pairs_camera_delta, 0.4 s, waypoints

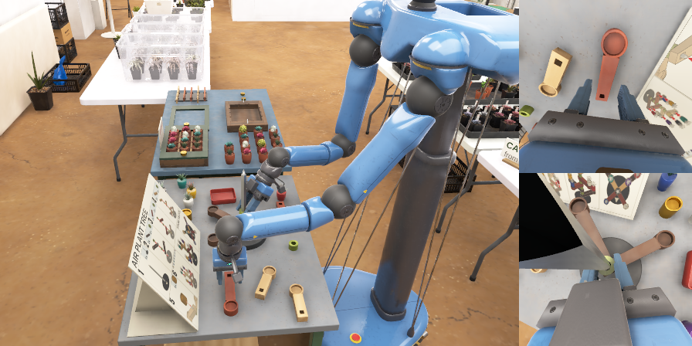R -55 133 1439, -54 83 11, -56 -45 69, 31. L -88 314 1227, -4 74 67, -99 4 -10, 48. Base. Camera 989, 2 -85 -53

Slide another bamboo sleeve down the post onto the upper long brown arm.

R: position x=+0 y=+1 z=+1 rotation rx=+0.4 ry=+0.2 rz=-0.3 grip=+14 | L: position x=+0 y=+12 z=+7 | base forward=+0 left=+0 turn_left=+0.0
